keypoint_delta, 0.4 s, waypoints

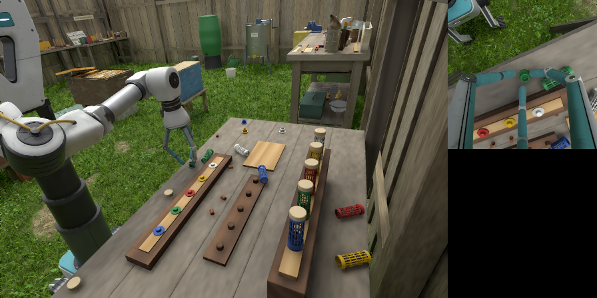R -168 474 745, 9 100 2, 98 -9 20, 31, tips 0 -22 199, 19 11 199, -19 11 199. Base. Camera 1303, -5 51 86, 100 9 0

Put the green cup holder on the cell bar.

R526471499492497484467506506t500503499i498499499m502499499
